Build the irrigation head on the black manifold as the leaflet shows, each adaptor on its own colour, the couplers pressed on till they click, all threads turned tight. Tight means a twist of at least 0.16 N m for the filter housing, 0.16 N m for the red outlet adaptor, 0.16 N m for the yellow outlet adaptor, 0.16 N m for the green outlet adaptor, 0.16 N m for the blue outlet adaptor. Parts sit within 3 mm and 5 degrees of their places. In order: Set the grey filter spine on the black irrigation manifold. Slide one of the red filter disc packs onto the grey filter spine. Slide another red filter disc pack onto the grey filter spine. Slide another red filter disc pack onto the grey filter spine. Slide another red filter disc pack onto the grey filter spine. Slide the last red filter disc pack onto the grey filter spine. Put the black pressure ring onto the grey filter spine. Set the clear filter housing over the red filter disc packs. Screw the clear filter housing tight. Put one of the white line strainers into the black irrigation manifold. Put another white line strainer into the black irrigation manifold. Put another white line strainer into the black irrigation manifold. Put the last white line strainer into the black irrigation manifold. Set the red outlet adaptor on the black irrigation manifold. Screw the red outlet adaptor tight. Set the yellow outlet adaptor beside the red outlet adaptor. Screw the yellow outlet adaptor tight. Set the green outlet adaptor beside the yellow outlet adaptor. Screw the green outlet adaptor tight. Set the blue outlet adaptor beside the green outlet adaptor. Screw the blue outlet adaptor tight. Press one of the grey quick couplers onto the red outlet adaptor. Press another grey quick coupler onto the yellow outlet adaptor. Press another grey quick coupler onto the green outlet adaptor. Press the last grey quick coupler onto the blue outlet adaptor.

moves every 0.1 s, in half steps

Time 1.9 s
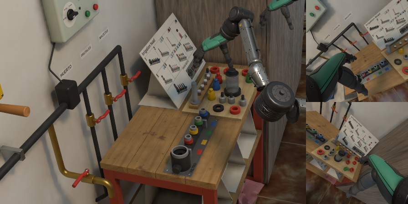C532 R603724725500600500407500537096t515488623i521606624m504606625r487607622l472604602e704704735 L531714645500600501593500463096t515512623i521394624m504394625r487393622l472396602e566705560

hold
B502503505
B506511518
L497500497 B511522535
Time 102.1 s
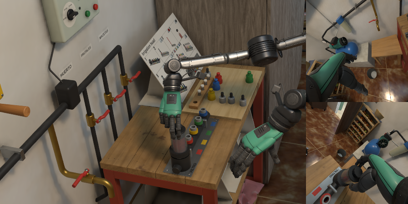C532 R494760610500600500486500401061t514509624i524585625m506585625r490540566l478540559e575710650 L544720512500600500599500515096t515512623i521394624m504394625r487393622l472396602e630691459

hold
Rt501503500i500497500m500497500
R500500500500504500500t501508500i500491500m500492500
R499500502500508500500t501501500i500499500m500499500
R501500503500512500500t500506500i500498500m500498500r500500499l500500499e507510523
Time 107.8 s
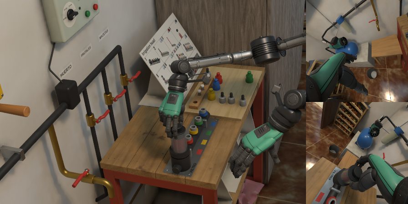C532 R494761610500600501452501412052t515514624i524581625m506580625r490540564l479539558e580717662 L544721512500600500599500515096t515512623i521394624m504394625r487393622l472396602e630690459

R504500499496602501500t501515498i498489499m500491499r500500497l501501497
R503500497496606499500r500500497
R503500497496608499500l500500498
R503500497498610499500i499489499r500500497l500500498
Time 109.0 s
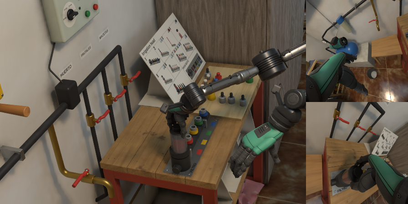C532 R494761610499600500459499591051t513513624i524579625m506579625r490542557l478542552e577716634 L544721512500600500599500515096t515512623i521394624m504394625r487393622l472396602e630691459

hold
hold
R500500500500500500500
hold
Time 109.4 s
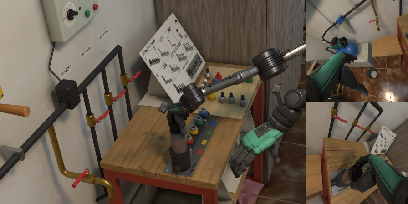C532 R494760610498600500460499592051t514513624i524579625m506578625r490542556l478542551e576715633 L544720512500600500599500515096t515512623i521394624m504394625r487393622l472396602e630691459

hold
hold
R499500497499496497500t504514499i498493500m500495499r500501500
R499500497499492496500t501505500i499497500m500498500
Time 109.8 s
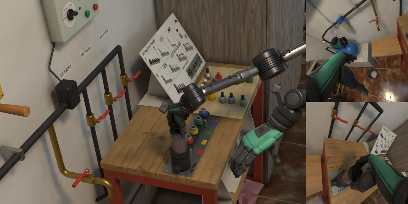C532 R494760610498600500460499592051t514513624i524579625m506578625r490542556l478542551e577716634 L544720512500600500599500515096t515512623i521394624m504394625r487393622l472396602e630691459

R501502498499488496500t500499500i501500500m500501500r500499500e497494516
R501502496498478495500i501501500r500499500
R501502498496442494500t500499500i500502500m500502500
R500502500494406492500t500498500i500502500m500502500
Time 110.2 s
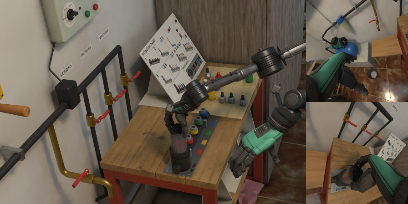C532 R494761610502600499435502576055t514511624i524582626m505581625r490542556l478542551e577717641 L544721512500600500599500515096t515512623i521394624m504394625r487393622l472396602e630690459

R499500502496386492500t500496500i500504500m500503500
R499498502498382495500i500503500m501503500
R500498500499382496500r500499502l500499501
R500498500499384496500t501500500r500499506l501498505
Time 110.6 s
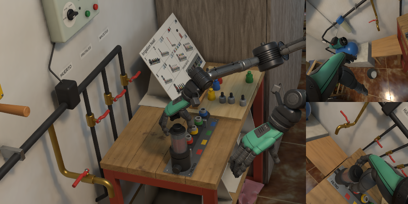C532 R494761610508600501400508503062t514508624i524585625m506584625r490541557l478541551e581722659 L544720512500600500599500515096t515512623i521394624m504394625r487393622l472396602e630690459

R498496499500384500500l500499504
R497498501499384504500l501498504
R497498501498386506500r500500502l500499504
R497498501495390507500r500500502l501499504
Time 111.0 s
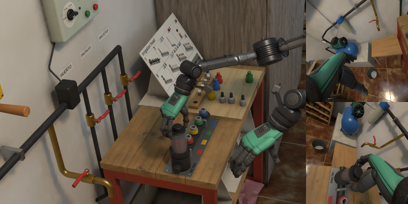C532 R494761610504600505430507429061t514508624i524585625m506584625r490541563l479539557e582719664 L544720512500600500599500515096t515512623i521394624m504394625r487393622l472396602e630690459

R500498500494400506500r500500502
R500498500492412504500r500500502e468456453
R498498499493424502500r500500502
R499498502496452501500
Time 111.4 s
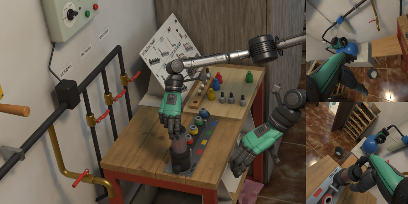C532 R494761610500600500482500402061t514508624i524585625m506584625r490541565l479539559e576711654 L544720512500600500599500515096t515512623i521394624m504394625r487393622l472396602e630691459

R503498499497480501500
R502500501502496501500
hold
hold
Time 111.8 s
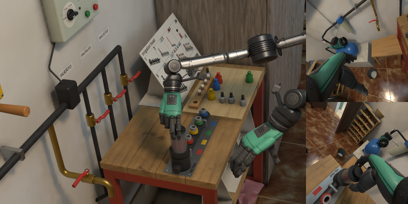C532 R494761610500600500486500401061t514508624i524585625m506584625r490541565l479539559e575709651 L544720512500600500599500515096t515512623i521394624m504394625r487393622l472396602e630691459

R500498500500504500500t501503500i500498500m500498500
R500498500500508500500t501508500i500492500m500492500
R499500502500512500500t500502500i500499500m500499500
R501500503498522499500t500506500i499498500m500498500
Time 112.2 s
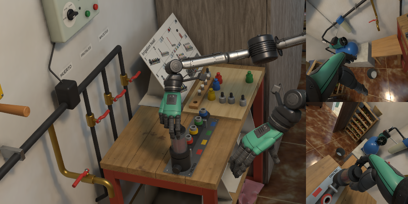C532 R494761610500600501479501402055t515512624i524582626m506581625r490541565l479539559e575710653 L544720512500600500599500515096t515512623i521394624m504394625r487393622l472396602e630691459

R501500503498550499500t501511499i499495499m500496499r500500497l500500498
R502500501498578499500t501516498i499492499m500493498
R503500499498594499500l501500497
R504500499496602499500t501516498i499490499m500492499r500500497l501501497
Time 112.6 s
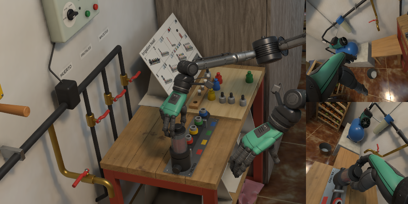C532 R494761610500600501431501428051t514515624i524581625m506580625r490541563l479539557e582719665 L544720512500600500599500515096t515512623i521394624m504394625r487393622l472396602e630691459

R503500497496606501500t502515498
R503500497496608499500r500500497l500500498
R503500497496610499500r499500497l500500498
R501502496498614499500
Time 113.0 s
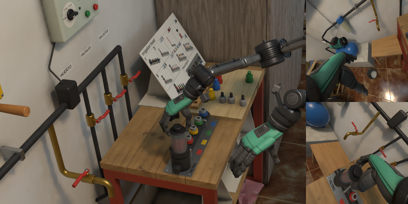C532 R494761611500600499400500497050t513515624i524581625m507580625r490541559l479539554e584723666 L544720512500600500599500515096t515512623i521394624m504394625r487393622l472396602e630691459

R501502496498616499500r500501497l500501498
R499500496499618497500
R499500496499616497500
R499502496501612498500t504517498i499492500r499501499l500501499
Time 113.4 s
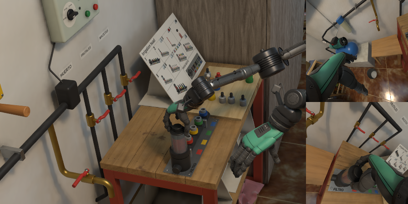C532 R494761610499600499430500571050t513514624i524580625m506579625r490541557l479540552e580722648 L544720512500600500599500515096t515512623i521394624m504394625r487393622l472396602e630691459

R499502496501600498500e474444385
R501502496501562498500
hold
Rt506517498r500501499
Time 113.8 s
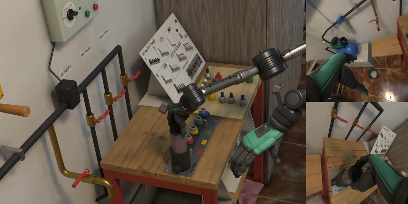C532 R494761610499600500460499592050t512514624i524580626m506579625r490542556l478541551e576715634 L544720512500600500599500515096t515512623i521394624m504394625r487393622l472396602e630691459

hold
R500500500500500500500
hold
hold
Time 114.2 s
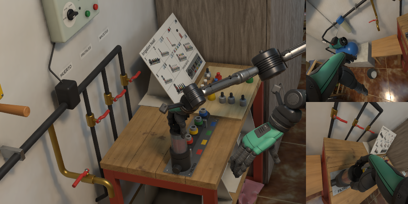C532 R495761610498600500460499592051t513514624i524580626m506579625r490543556l478541551e576716634 L544720512500600500599500515096t515512623i521394624m504394625r487393622l472396602e630691459

hold
R498500499499496497500t505514499i499494499m500494499
R499502497499492496500t502505500i500498500m500498500
R499502497499488496500t499500500i500501500m500501500e497494516
R499502497499476496500t499499500i500501500m500502500
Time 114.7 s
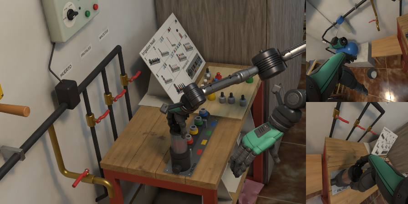C532 R494761610499600500456499590052t513513624i523581626m506580625r490543556l478541551e576715636 L544720512500600500599500515096t515512623i521394624m504394625r487393622l472396602e630691459

R498502499496442494500t500498500i500502500m500502500
R497502501494406492500t501498500i500502500m500502500
R499500502496388492500t500496500i500504500m500503500
R501498503498384495500t500497500i500503500
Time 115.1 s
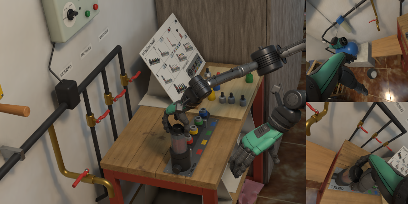C532 R494761610505600498415505552058t514510624i523584626m506583625r490543556l478541551e579720652 L544720512500600500599500515096t515512623i521394624m504394625r487393622l472396602e630691459

R502498501498382495500r500499502l500499502
R498498499499382497500t501500500r500497503l501497503
R498498499500384500500i500499500r500498506l501498505
R497498501499386504500r500499504
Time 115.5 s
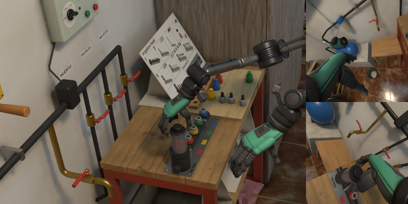C532 R494761610508600503404508472061t514508624i523585626m506584625r490540559l479539554e582721664 L544720512500600500599500515096t515512623i521394624m504394625r487393622l472396602e630691459

R499498502498386506500t501500500
R499498502495390507500r500500502l500500502
R500498500494400504500r500500502
R498498499492414504500r500500502l500500502e468456451
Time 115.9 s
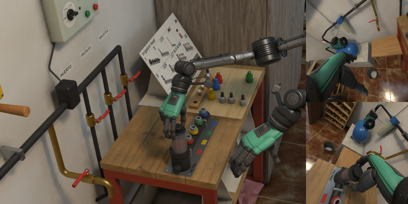C532 R494761610502600504451504413061t515508624i523585626m506584625r490540563l478539557e579717661 L544720512500600500599500515096t515512623i521394624m504394625r487393622l472396602e630691459

R498498499493424502500r500500502
R499496502495450502500r500500502l501500502
Rr500500502
hold
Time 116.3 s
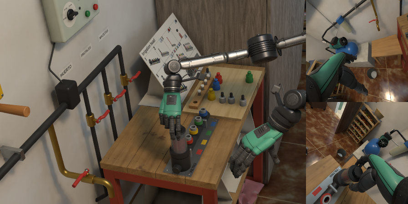C532 R494761610500600500486500401061t515508624i523585626m506584625r490540565l479539559e575709651 L544721512500600500599500515096t515512623i521394624m504394625r487393622l472396602e630691459

hold
hold
R501500498502504501500t500502500i500499500m500498500
R501500498500506500500t500508500i500493500m500492500
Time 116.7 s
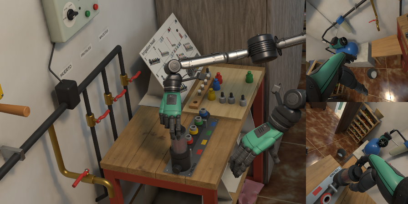C532 R494761610500600500485500401060t515509624i523584626m506584625r490540566l479539560e575709652 L544720512500600500599500515096t515512623i521394624m504394625r487393622l472396602e630691459

R500500500500512500500t500506500m500493500
R499500502500522500500t500505500i500498500m500498500l500500499
R501500503500550500500t501510499i500497499m500498499r500500497l500500498
R503500503498578499500t502516498i499495499m500495498l501500497
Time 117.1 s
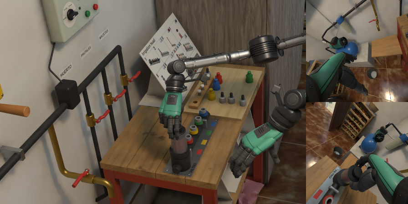C532 R494761610500600501466501406052t515513624i524581626m506580625r490540565l479539559e578714658 L544721512500600500599500515096t515512623i521394624m504394625r487393622l472396602e630691459

R504500501496594499500i499494499r500500497
R503500499496602499500t502515498i499490499m500491498r500500497l501501497
R503500497496606499500m500490499
R504500495496608499500r500500497l500500498
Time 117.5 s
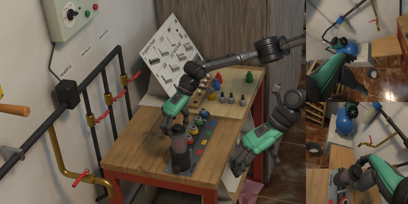C532 R494761611500600501418501442050t515515624i524581625m506580625r490540562l479539556e584721669 L544720512500600500599500515096t515512623i521394624m504394625r487393622l472396602e630691459

R502500494498610499500r500500497l500500498
R501500496498614499500
R501500496498616499500t503516498m500492498r500501497l500501498
R501502496498618499500
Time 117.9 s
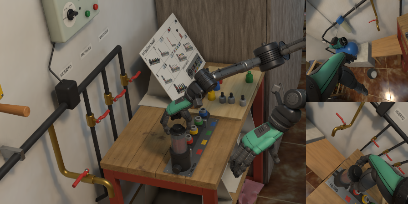C532 R494761611500600499404500528050t514514624i524580625m506579625r490540558l479540553e582723659 L544720512500600500599500515096t515512623i521394624m504394625r487393622l472396602e630691459

R499502496501616498500
R499500496501612498500r500501499l500501499
R499502496499600497500e474444385
R499500496501562498500
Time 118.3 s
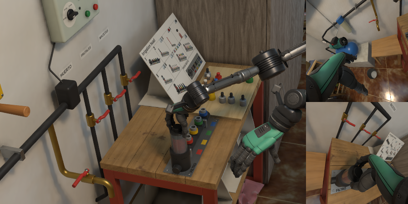C532 R494761610499600499451500587050t513513624i523580625m506578625r490542557l478541552e577717637 L544720512500600500599500515096t515512623i521394624m504394625r487393622l472396602e630691459

Rt505517498i499493500r499501499l500501499
R501500498501504498500
hold
R498500499500500500500t506517498r500501500
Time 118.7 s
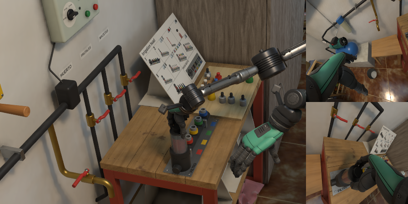C532 R494761610499600500461499592051t513514624i523580626m506579625r490542556l478542551e576715633 L544720512500600500599500515096t515512623i521394624m504394625r487393622l472396602e630691459

R498500499
hold
hold
R499500497499496497500t505514498i500494499m500494499
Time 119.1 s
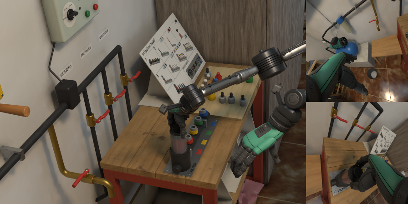C532 R494761610499600501461499592051t513513624i523580626m506578625r490543556l478542551e576715634 L544720512500600500599500515096t515512623i521394624m504394625r487393622l472396602e630691459

R499500497499492497500t502505500i500498500m500498500
R499500497499486497500t500499500i500501500m500501500e497496520
R499500497497476497500i500501500
R498502499496442494500t500498500i500502500m500502500
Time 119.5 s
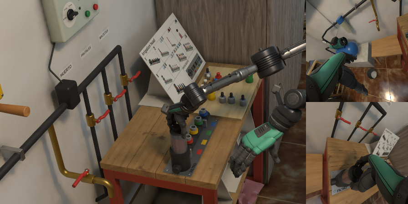C532 R494761610499600500452500588054t513512624i523581626m505580625r490543556l478542551e576715638 L544720512500600500599500515096t515512623i521394624m504394625r487393622l472396602e630691459

R500502500494406492500t500498500i500502500m500502500
R501500503496388492500t500496500i500504500m500504500
R499498502498384495500i500503500
R500498500499384496500r500499502l500499501
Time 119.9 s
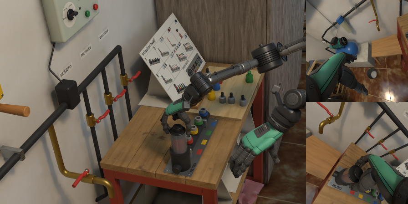C532 R494761610506600499406506534061t513509624i523585626m505584625r490543556l478542551e580721656 L544720512500600500599500515096t515512623i521394624m504394625r487393622l472396602e630691459

R498498499501382498500t501500500m501501500r500498503l500498504
R498498499500384500500r500499503l501497504
R499500502499384502500t501501500i501500500r500499506l501499505
R499498502496386505500r500499505
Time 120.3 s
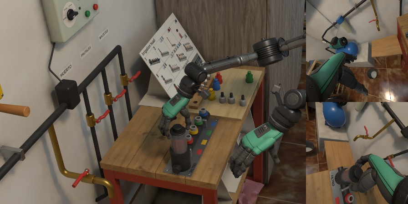C532 R494761610507600505412508453062t514508624i523585626m506585625r490541560l478539555e582719665 L544720512500600500599500515096t515512623i521394624m504394625r487393622l472396602e630691459

R499498502495390507500r500500504l500500503
R498498499494402506500t501500500r500500502
R498498499495414502500r500500502l500500502e467458448
R500498500495424502500
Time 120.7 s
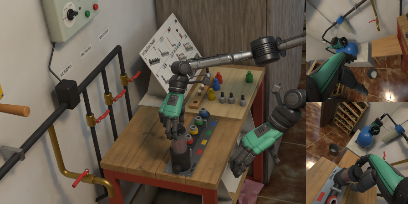C532 R494762610501600503457503410061t515509624i524585626m506585625r490541564l478539558e578714658 L544720512500600500599500515096t515512623i521394624m504394625r487393622l472396602e630691459

R500498500495450502500l501500501
hold
R502500501500496500500
R501498503
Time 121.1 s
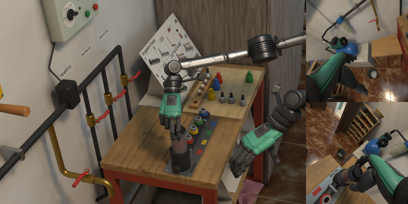C532 R494761610500600500486500401061t515509624i524585626m506585625r490541565l479539559e575709652 L544720512500600500599500515096t515512623i521394624m504394625r487393622l472396602e630691459

hold
Rt500502500m500498500
R500500500500504500500t500508500i500494499m500492500
R502498501500506500500t500511500i500490499m500489500
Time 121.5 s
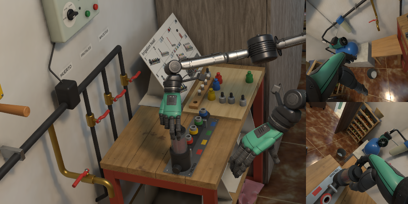C532 R494761610500600500485500401057t515511624i524584626m506582625r490541565l479539559e575710652 L544721512500600500599500515096t515512623i521394624m504394625r487393622l472396602e630691459

R501498503500512500500t500505500i500490500m500495500
R501500503500520500500i500499500m500499500
R501500504498548499500t502510499i499497500m500496499r500500498l500500499
R501500503498576499500t502518497i498493499m500493498r500500497l500500497
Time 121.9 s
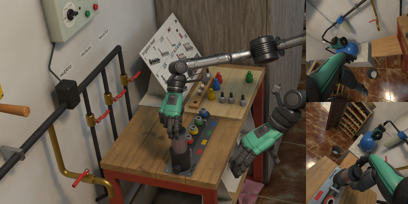C532 R494761610500600501461501408052t515514624i524582626m506580625r490541565l479539559e577714658 L544721512500600500599500515096t515512623i521394624m504394625r487393622l472396602e630691459

R504500501498594499500t502519497i498491499m500491498l501500497
R504498499496600499500t501519497i499488499m500489498r500500497
R503500497496604499500r500500497l501501498
R503500497496608499500t502518497l500500498
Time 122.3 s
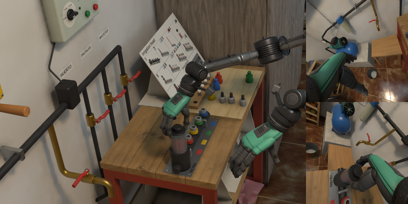C532 R494761610500600500410501457050t514515624i524581626m506579625r490541561l479540555e584721669 L544720512500600500599500515096t515512623i521394624m504394625r487393622l472396602e630691459

R503500497498610499500r500500497l500500498
R501500496498614499500l500500498
R501500496499616497500
R501500496499618497500t504519497r500501498l500501498
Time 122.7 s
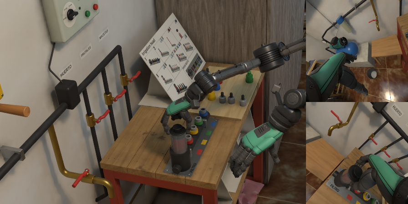C532 R494761610500600499407500536050t514514624i524580626m506579625r490541559l479540553e582723660 L544720512500600500599500515096t515512623i521394624m504394625r487393622l472396602e630691459

R499502496501616498500
R499500496501612498500
R499502496501602498500i499491499r500501499l500501499e475442383
R501500496501566498500
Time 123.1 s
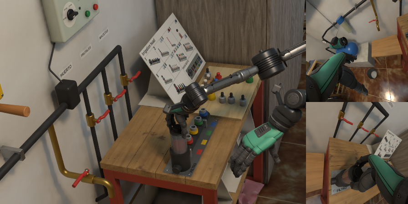C532 R494761610499600500456500590050t513514624i524580626m506578625r490542557l478541551e577717638 L544720512500600500599500515096t515512623i521394624m504394625r487393622l472396602e630691459

R501500496501528498500
Rt506521497r499501499
hold
R500500500500500500500
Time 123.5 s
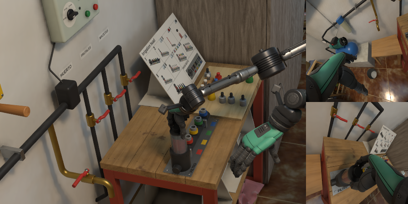C532 R495761610499600500461499592050t514514624i524580626m506578625r490543556l478541551e576714633 L544720512500600500599500515096t515512623i521394624m504394625r487393622l472396602e630691459

hold
hold
hold
R499500497499496497500t504518498i499492499m500492498
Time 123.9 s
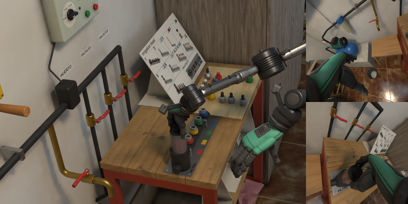C532 R495761610499600500461499592050t515514624i524580626m506578625r490543556l478541551e576715634 L544720512500600500599500515096t515512623i521394624m504394625r487393622l472396602e630691459

R499500496499492497500t502507500i499497500m500497500
R499500496499486497500t500499500i500501500m500501500e496496518
R499500497499476497500
R498500499496442494500t500498500i501501500m500501500
